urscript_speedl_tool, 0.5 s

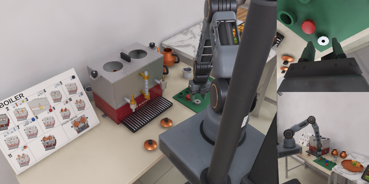R 270 822 944, 0 100 0, 98 0 22, 51. Base. Camera 1604, -3 63 77, 100 5 0

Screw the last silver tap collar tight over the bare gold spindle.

speedl(in_tool([0.001, 0.001, 0.034, 0.00, 0.00, 0.00]), a=5)
rq_move(117)
set_base([0.000, 0.000, 0.000])
